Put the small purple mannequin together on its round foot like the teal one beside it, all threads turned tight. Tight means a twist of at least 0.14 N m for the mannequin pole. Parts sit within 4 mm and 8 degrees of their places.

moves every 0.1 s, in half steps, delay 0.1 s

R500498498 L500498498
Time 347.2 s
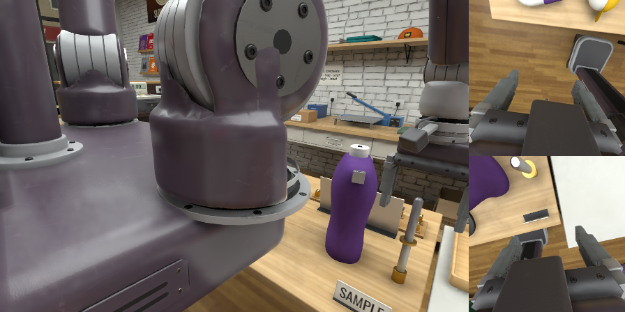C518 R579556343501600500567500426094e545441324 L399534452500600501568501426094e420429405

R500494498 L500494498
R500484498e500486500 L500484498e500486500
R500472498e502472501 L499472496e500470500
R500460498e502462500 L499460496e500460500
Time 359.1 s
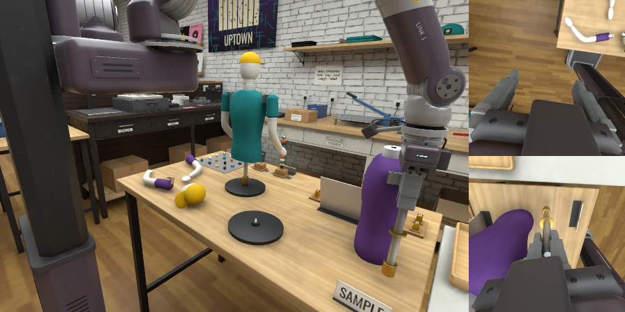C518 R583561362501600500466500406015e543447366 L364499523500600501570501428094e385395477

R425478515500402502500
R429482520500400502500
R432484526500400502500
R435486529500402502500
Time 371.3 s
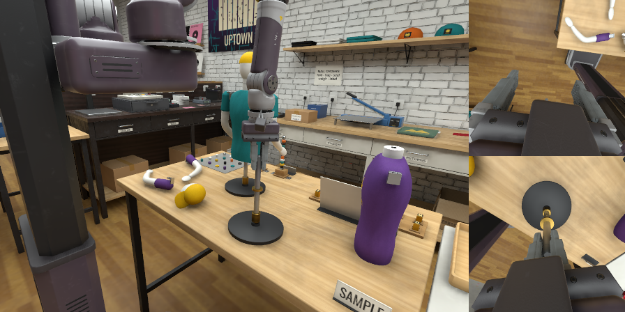C518 R518564416501600500599500486015e516437414 L363499524500600500570500428094e386396477

R499500494498618500500
R497500495498616500500e500500500
R497500495498618500500
R497500495498618500500
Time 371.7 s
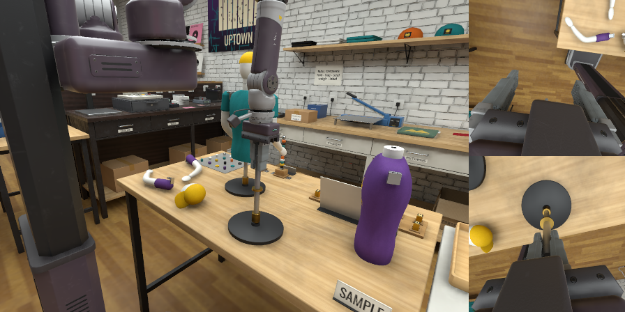C518 R518564416500600500551500414015e516437413 L363499524500600500570501428094e386395477

R497500495498616500500e500500502 Le500502500
R497500495498616500500
R497500495498618500500
R495500495498618500500
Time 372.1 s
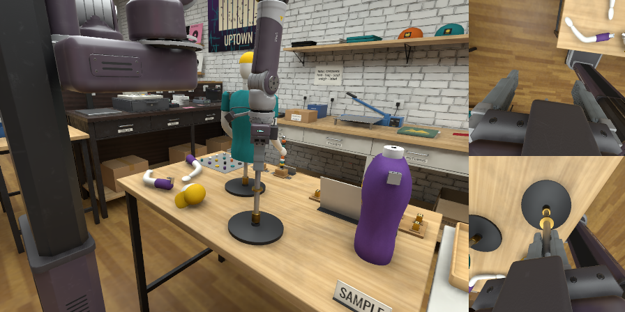C518 R518564415500600501465500407015e516437413 L363499524500600500570501428094e386395477

R495500497496616501500
R497500497496618501500e506500509 Le500502500
R497500497496618501500
R497500497498616500500e508500508 Le500502500
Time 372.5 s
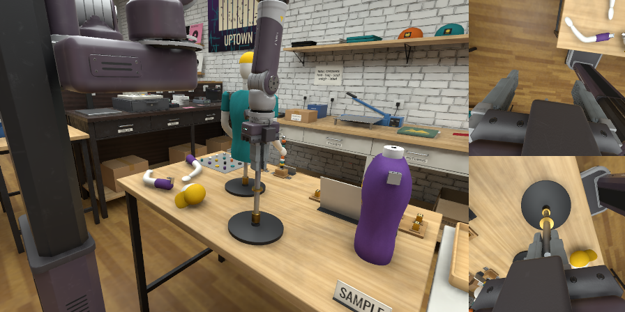C518 R518564415500600500405500469015e517437414 L363499524500600500570501428094e386395477

R497500497499616502500
R498500499499618502500
R498500499499610502500
R497500497499568502500
